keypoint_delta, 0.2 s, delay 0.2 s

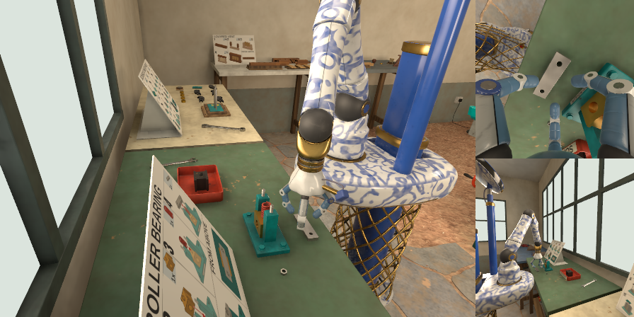R 178 474 593, 1 100 -1, -98 1 -22, 56, tips 0 -36 137, 31 18 137, -31 18 137. Base. Camera 508, 1 46 89, 100 -2 0

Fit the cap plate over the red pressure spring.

R501513500504499500496499499t500500500i500500500m500500500 B500500500
